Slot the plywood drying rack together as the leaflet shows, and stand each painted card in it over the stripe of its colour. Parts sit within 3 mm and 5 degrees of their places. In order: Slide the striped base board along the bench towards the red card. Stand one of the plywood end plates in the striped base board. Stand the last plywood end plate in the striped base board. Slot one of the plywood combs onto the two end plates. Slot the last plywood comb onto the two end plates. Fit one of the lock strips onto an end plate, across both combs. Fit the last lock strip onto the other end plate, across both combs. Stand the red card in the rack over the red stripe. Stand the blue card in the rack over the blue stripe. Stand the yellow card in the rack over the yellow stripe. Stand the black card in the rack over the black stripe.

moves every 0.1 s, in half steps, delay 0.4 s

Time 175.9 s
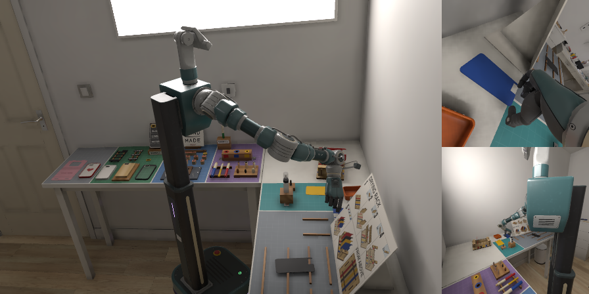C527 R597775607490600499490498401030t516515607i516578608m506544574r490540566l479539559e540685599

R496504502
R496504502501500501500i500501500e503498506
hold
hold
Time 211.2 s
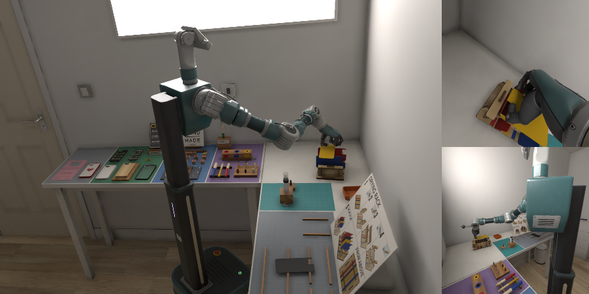C527 R617753707499600497598501481024t518520607i516573608m507545562r490543556l478542551e549696642

Rm500499504l501499504
Rl500500502
R496494502m500500501r500500502
R497486500r500501501l500500501
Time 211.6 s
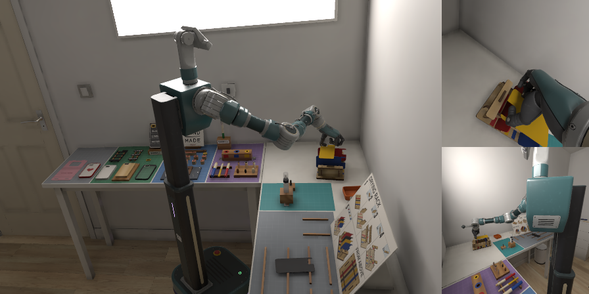C527 R617753707499600497598501481031t516516607i516579607m507544571r490540561l478540556e549696642

R497480500r500501501
R497478500m500500501
R497484500
R497490500
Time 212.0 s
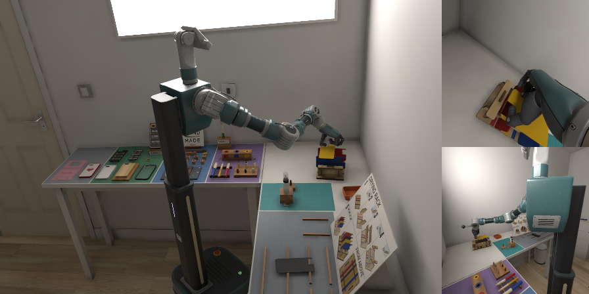C527 R617753708499600497598501481031t516516607i516579607m507544574r490539565l478539559e549696642

hold
hold
hold
R486488498489486503500t501505499i501494500
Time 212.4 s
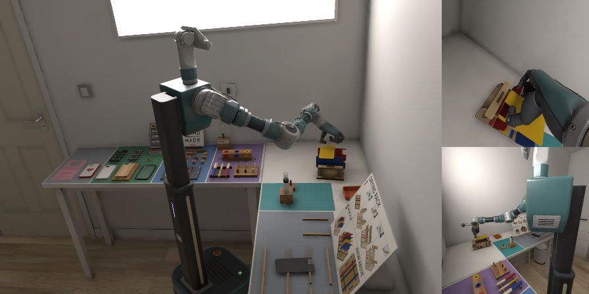C527 R617749707499600497598501481031t516516607i516579607m507544574r490540566l479539560e549695641

R472480495476472505500t501510499i501490500
R462476494468460508500t500503500i500496500m500500499l500500499
R454482493461454510500i500499500m499500500l501500500
R452484493459450511500t500501500i500497500
R452486493458450510500
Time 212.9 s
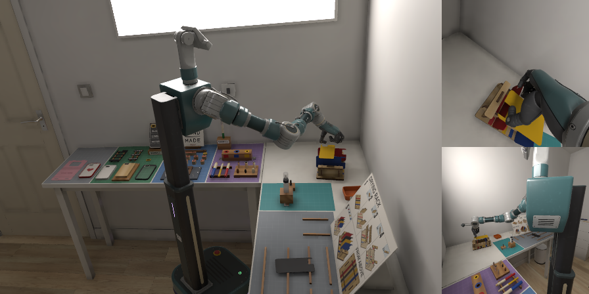C527 R616749707498600494599501484029t516516607i516578607m507544575r490540566l479539560e549694641

R456488494458450510500t501503499e511478502
R459492494458450513500t501504499i501497499m501500499
R463492493458450513500t501509497i501492497m501500497r500500498l500500498
R464496494459450511500t500499500i500499500m501500500r500500501l499500500
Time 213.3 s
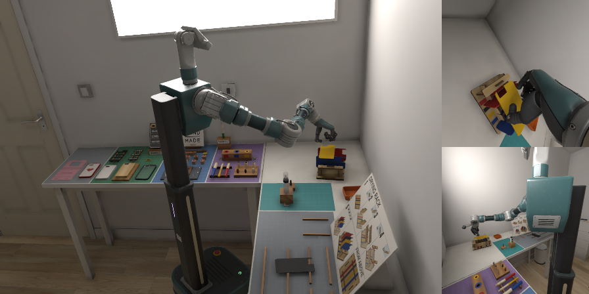C527 R608745705497595468599508515022t516521607i517572607m506544574r490540566l479539560e551691640

R469498495458450510500t500502500i500497500m500500499r500500499l500500499
R473500497459450511500t500497502i499504502m500500502r500500501l500500501
R476502497459452511500t500499501
R477504495459452511500
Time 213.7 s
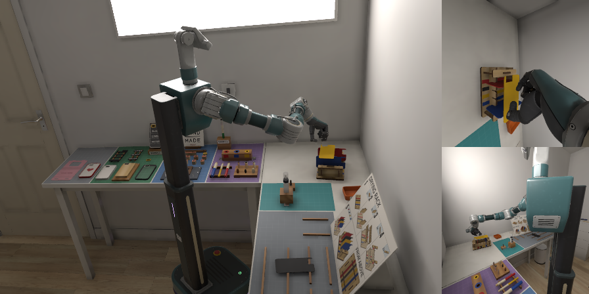C527 R600742702506581442587524544013t517527606i518566606m506544573r490540565l479539559e553688640

R477504495458450510500
R479504494458450510500
R480506492459450511500e506486505
R483508492459450511500
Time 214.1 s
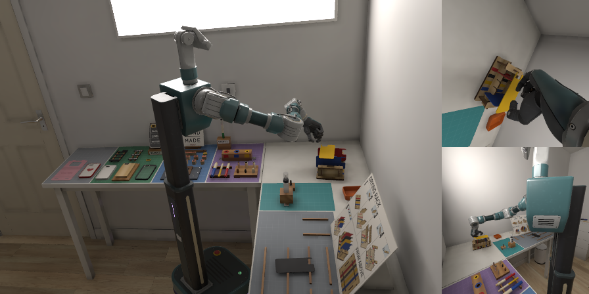C527 R596742701524563426565546560014t517526606i517567607m507544574r491540565l479539559e554686642

R488510492459450511500
R491516495459450511500
R497518494458452510500
R500520494458452510500
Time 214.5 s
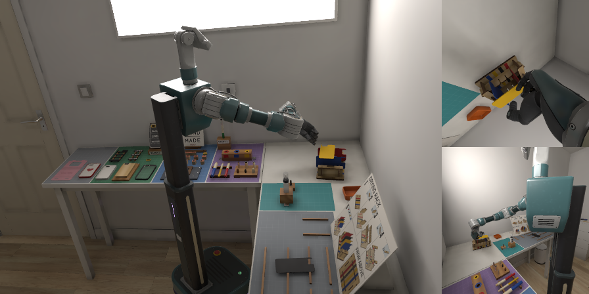C527 R593742699547543423538569562015t517526607i517568608m507544574r490540566l479539559e555684643

R505524494459450511500
R508526494459450511500
R511526491459452511500
R510522493461454510500
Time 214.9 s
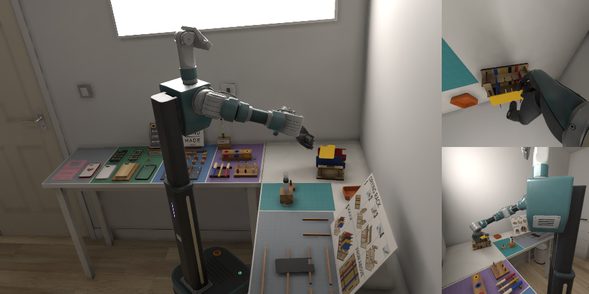C527 R592744698570526434512587548015t517526607i517568608m507544574r490540566l479539559e555682644

R507518496471462508500
R503512497480474506500e504488501
R501504499489488503500e503492503
hold
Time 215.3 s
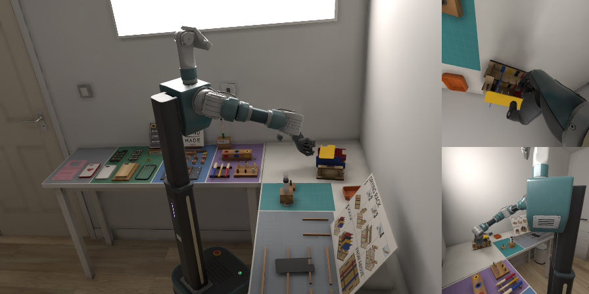C527 R595749698588516456492598521015t517526607i517568608m507544574r490540566l479539559e555682644

R497500500500500500500
hold
R497498500
hold
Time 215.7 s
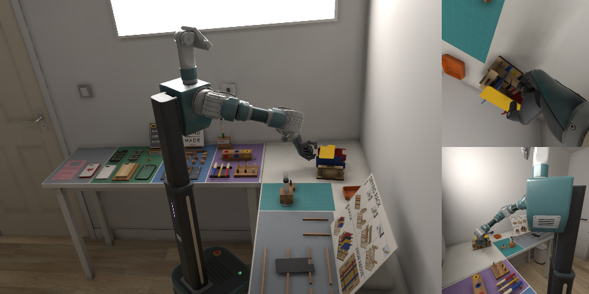C527 R597752697595515472485599502015t517526607i517568608m507544574r490540566l479539559e556680644

hold
R501498499t500505500i500495500
R508498497501500499500
R518498495i500495500
R524500495503500497500t500502500i500495500
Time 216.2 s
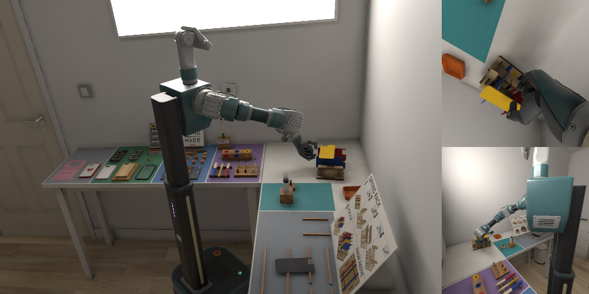C527 R597752698595515472485599502015t517526607i517568608m507544574r490540566l479539559e556680644

R523500496i500495500
R513500498t500502500i500495500
R504498498t501503500i501495500
Rt501504500i501495500
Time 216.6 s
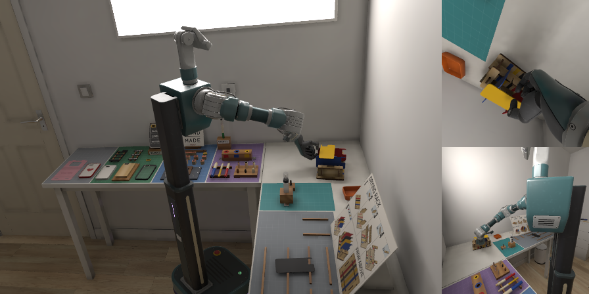C527 R600752697595514472486599503008t517530607i518563608m507544574r490540566l479539559e556680643

Rt500504500i501495500
Rt500503500i501495500
R499498501t499503500
Rt500503499
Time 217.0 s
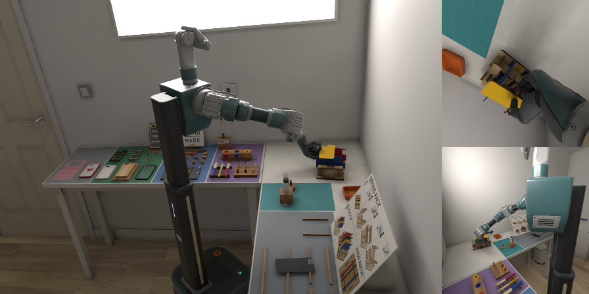C527 R603752696595514472487599503002t518533607i519557608m507544574r490540566l479539559e556680643

Rt500504499
Rt501503497i501495496m500500499l500500499
Rt501508495i501490493m500500497r500500497l500500497
Rt501512492i502486490
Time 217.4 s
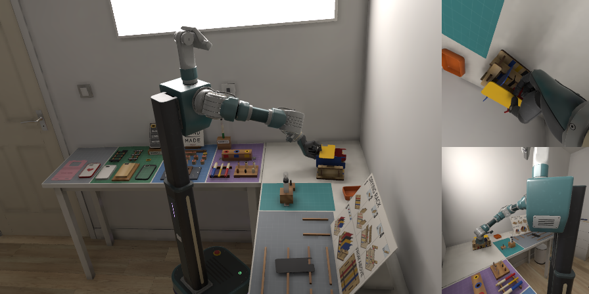C527 R603752696595514472487599503000t517537607i520552608m507544574r490540566l479539559e556680643

Rt501512493i501488492m500500497l501501497
Rt502513492i502487491m500500497r500500497l501501498
R497496500500500497500m500500497l501501498
R496476499508500491500m500500497r500500497l500500498
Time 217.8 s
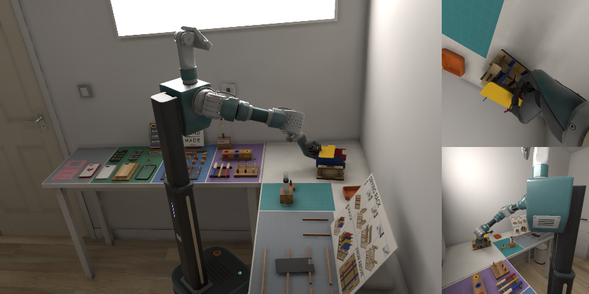C527 R603752696595514472487599504000t518538606i521550607m507544572r491540564l479539558e556680643

R494454500517502488500m500500497r499500497l500500498
R497436500514502491500
R497430500m500500497r500501497l500501498
R500430500503502500500
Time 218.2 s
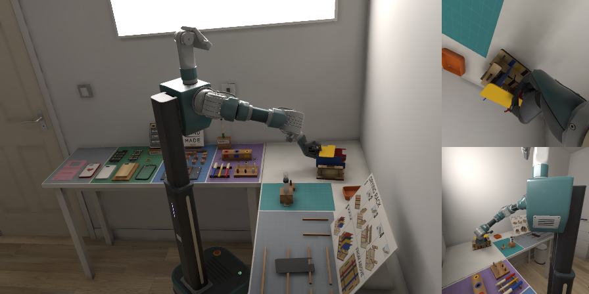C527 R603752696595513472488599504000t517537606i519550608m507544569r491540561l479540555e556680643

R500434500506506503500m500500497l500501498
R500444500517512508500m500501498r499501499e505472483
R503456500526520513500e504474481
R507468498536530520500
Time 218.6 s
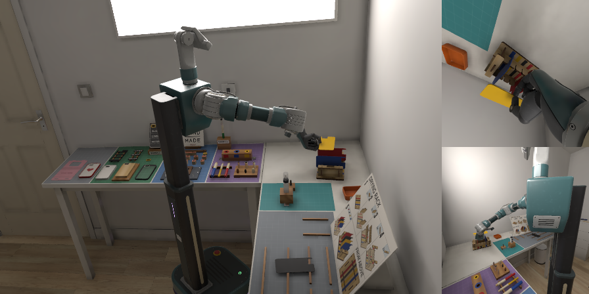C527 R603739697596510472493599512000t517537606i519550608m507544565r490540558l479541552e557675638

R510480498543536524500r500502499
R511484497549538527500
R513486495549540527500
R514486494550540528500
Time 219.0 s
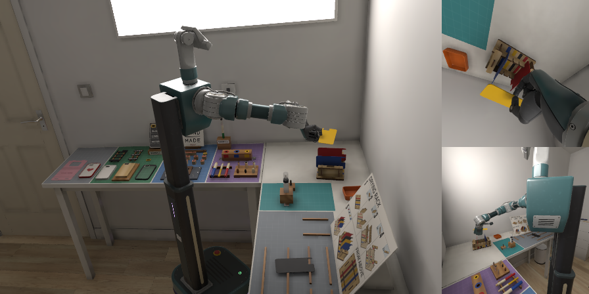C527 R603729696591521465488596526000t517537606i519550608m507545563r490541556l478542551e558669634

R514486494552540527500
R512484493552540527500
R512486493549538527500
R514488491549538527500
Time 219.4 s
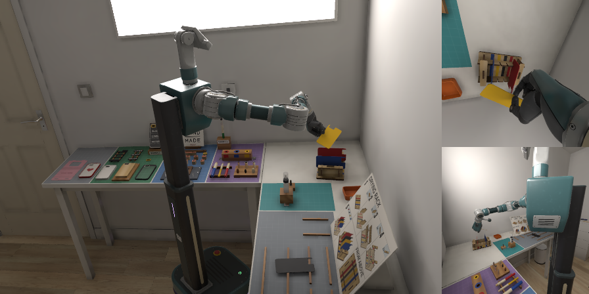C527 R606728695572551454484578560000t517537606i519550608m507545563r490543556l478542551e558668628

R515488490550540528500
R514488488552540527500e484500455
R512490487552540527500
R512492487549538527500
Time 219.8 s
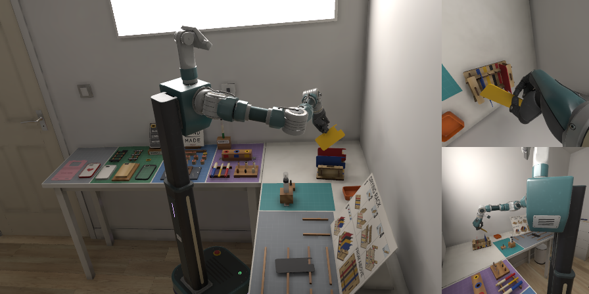C527 R608726694547579460492548587000t517537606i519550608m507545563r490543556l478542551e556668620

R511496488546536527500
R510508490540532521500
R507522493532526516500
R503540494520516511500
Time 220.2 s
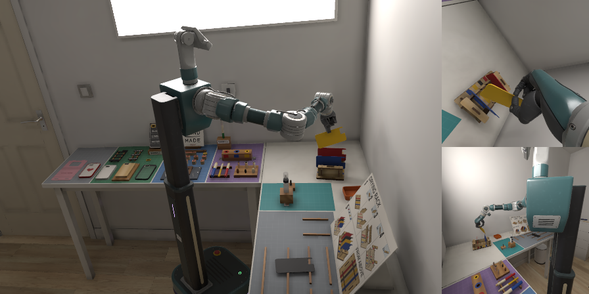C527 R610725692521596483514514598000t517537606i519550608m507545563r490543556l478542551e553669611

R500554500511508505500
R497566503
R499566501
R497552500500500500500
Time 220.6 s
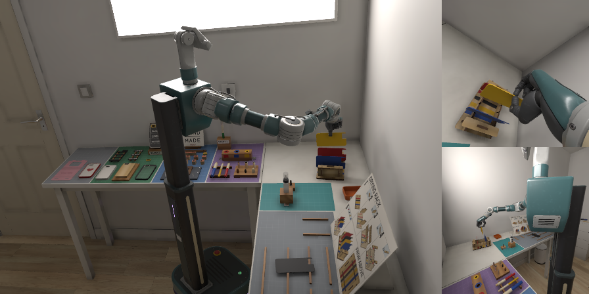C527 R612728691505600506534492594000t517537606i519550608m507545563r490543556l478542551e549671604

R496536499
R496516499
hold
hold
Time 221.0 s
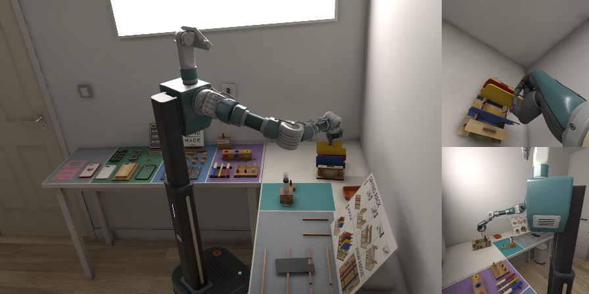C527 R612741691504600509536490593000t517537606i519550608m507545563r490543556l478542551e548677606

hold
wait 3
R499502501
R499506501
R499514501500502500500e502504507
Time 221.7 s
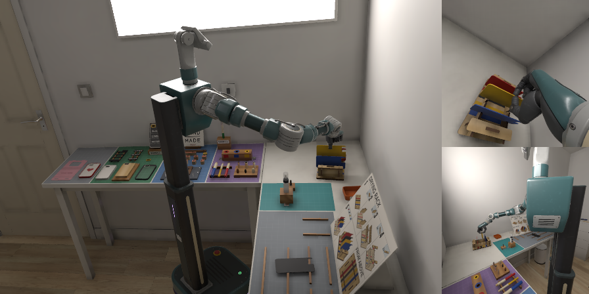C527 R612745691504600509536490593000t517537606i519550608m507545563r490543556l478542551e548679606

R499518499e502504507
R499518499500502500500
R497518500
R497516500
R497514500
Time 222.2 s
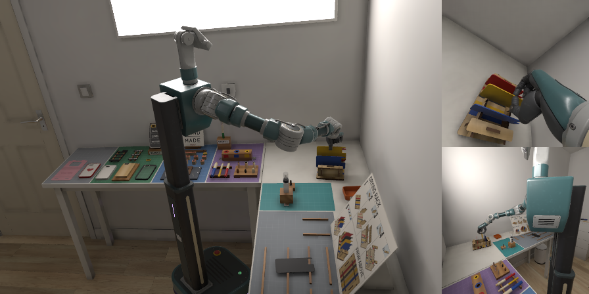C527 R612747691504599509537490592000t517537606i519550608m507545563r490543556l478542551e548679607

R497514500
R496516502
R496514502
R497510500
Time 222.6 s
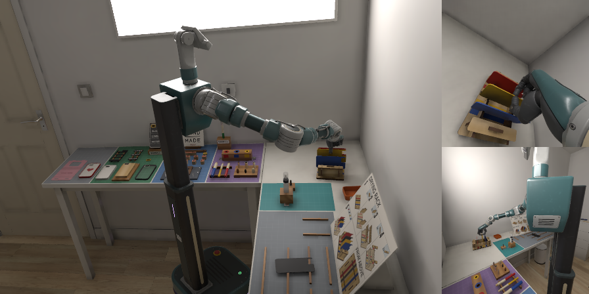C527 R613751691504600509537490592000t517537606i519550608m507545563r490543556l478542551e548681608

R497504500
hold
hold
hold
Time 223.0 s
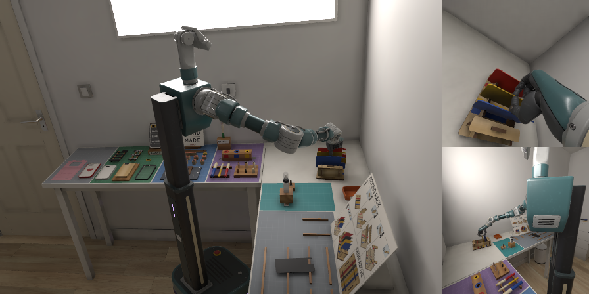C527 R612754691504600509537490592000t517537606i519550608m507545563r490543556l478542551e548682609

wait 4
R496498502
hold
hold
hold
Rt502507497i502493496
Rt500500499i500499500
Rt500499500i500501500
Rt500498500i500502500
Rt500497500i500503500
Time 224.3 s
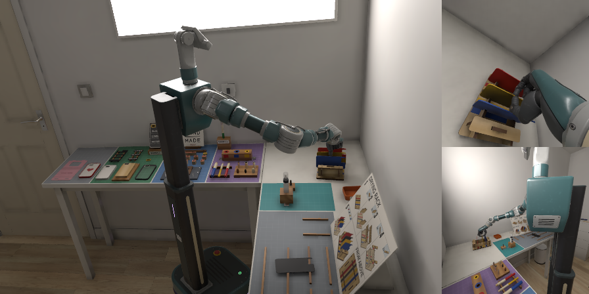C527 R612755691504600509537490592000t517537606i519550608m507545563r490543556l478542551e548683609

Rt500496501i499503500
Rt500491501i498510500m500499504r500498504l500499503
R494500500t501491502i499509500m500498507r500499504
Rt501491501i499506500m500498507r500498507l501498506
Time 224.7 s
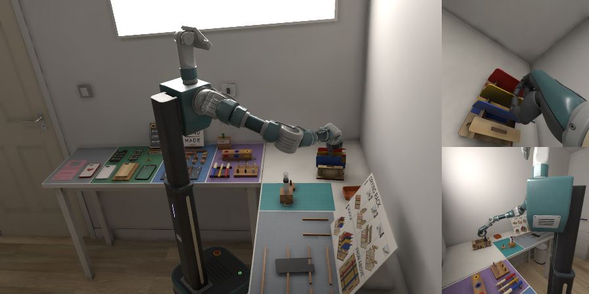C527 R612755691504600509537490592000t517536606i519552608m507545563r490543556l478542551e548683609

R494504497501500501500m499500506
R494500497t502495500m499501504r500500504l500500503
R493490496t502497500m500500502r500500502l500500502
R493478496m500500502r500500502l500500502
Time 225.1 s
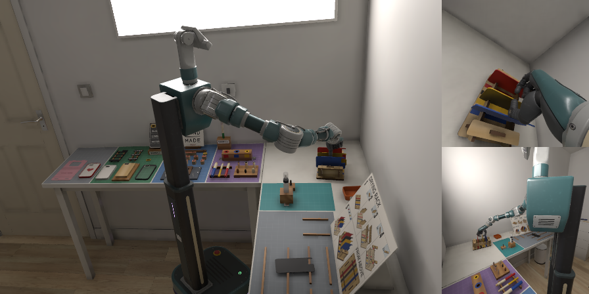C527 R612754691504600509537490592008t516529607i518561608m507543568r490542559l478541554e548682610

R496468496
R496472499t499504499
Rt499506500r500499501
Rt499507499
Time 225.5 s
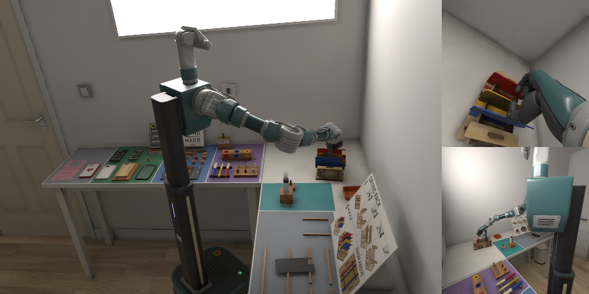C527 R612753691503600509537490592013t518525606i518562608m506543573r490541564l478540558e548682609

hold
hold
Rt500501501
Rt500500501
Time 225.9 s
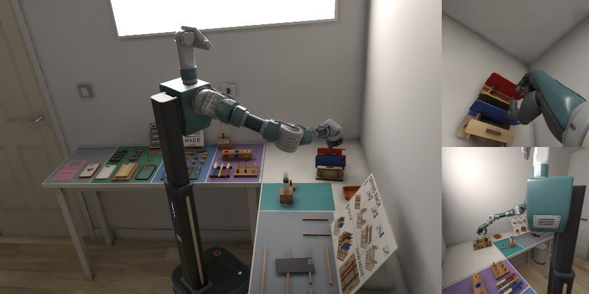C527 R612749690503599510537490592009t517529606i518562608m506543574r490540566l478539559e547680607

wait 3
R494482495500502500500t500494501i499505499
R490468485500508500500t500489500i499511499
R480476451500524503500t498486501i498516499
R468498418500538506500t498489501
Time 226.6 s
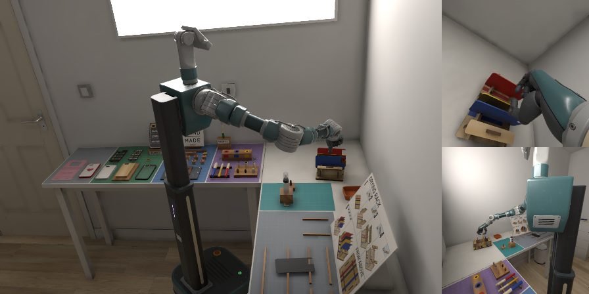C527 R612749690503599510537490592005t517532606i518562608m506543574r490540566l478539559e547680607

R460512397499548510500t498493500i499506500
R460512394499550513500
R460514397500550514500t501499499
R461514398499550516500t501500500
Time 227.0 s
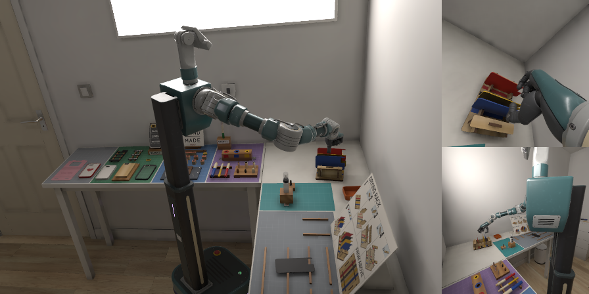C527 R610745684503600509547490587024t516520607i516575607m506543574r490540566l478539559e546676602

R460516397498550514500
R461516395495550514500
R461516395495550514500
R461514395495552514500
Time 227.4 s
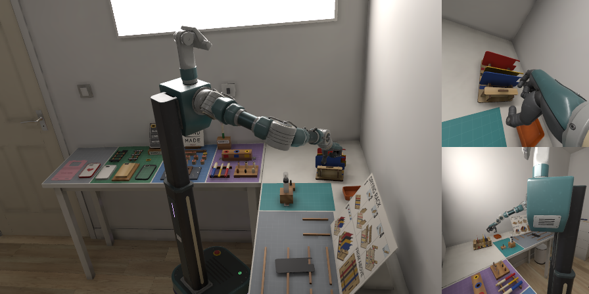C527 R602748661498600509575495566030t516516607i516578607m506543574r490540566l478539559e537666586

R461514395495552511500
R460514397493550510500
R460514397492548509500e475470482
R460516394492550509500e475474485
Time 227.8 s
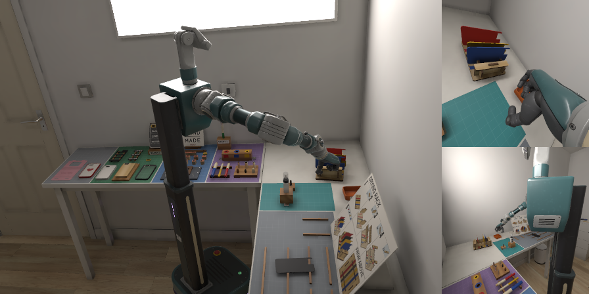C527 R594751639492599507593505536030t516516607i516578607m506543574r490540566l478539559e530655578

R461514395492550506500
R460516394489550506500
R461514395489548503500
R460516397490548502500
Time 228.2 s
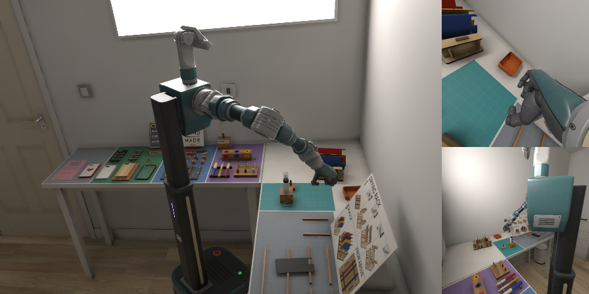C527 R586754618488599506599512501030t516516607i516578607m506543574r490540566l478539559e525646574

R460516394489550500500
R461514395490550499500
R461514395490550496500
R460514397491548495500
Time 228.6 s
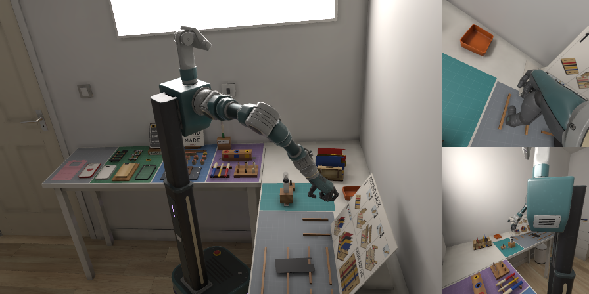C527 R579757596487599504593514466030t516516607i516578607m506543574r490540566l478539559e520641571

R458516395491550495500
R460516397491550495500
R460516397493550493500
R461514395494548492500
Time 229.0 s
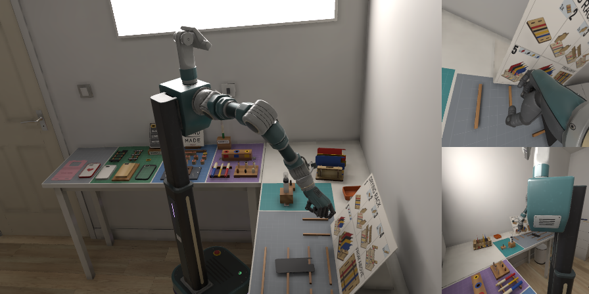C527 R571760574490599502575509435030t516516607i516578607m506543574r490540566l478539559e518638571

R461514395494550492500
R461516398496550493500
R461516398497550494500
R463516402497546494500
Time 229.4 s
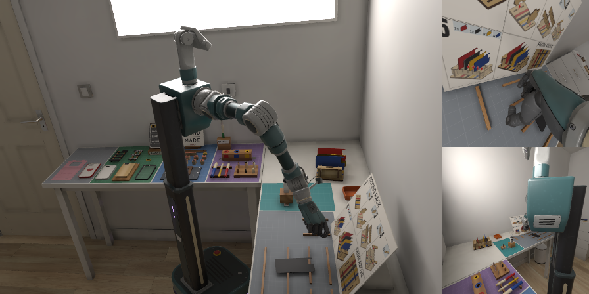C527 R563763552495600499548502412030t516516607i516578607m506543574r490540566l478539559e518639570

R472522427497536497500
R483530457499522499500
R492522485
R497508497
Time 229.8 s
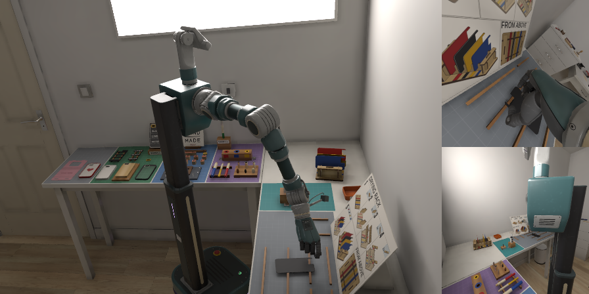C527 R555767530499600498515498401030t516516607i516578607m506543574r490540566l478539559e520643571

R497498503499500501500
hold
hold
hold
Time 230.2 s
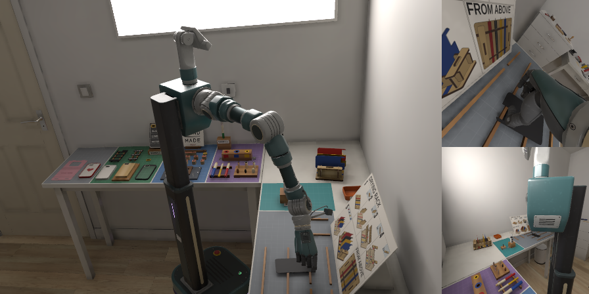C527 R553771521500600497501497400030t516516607i516578607m506543574r490540566l478539559e524649573

hold
hold
hold
R496500504
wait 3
R497504503
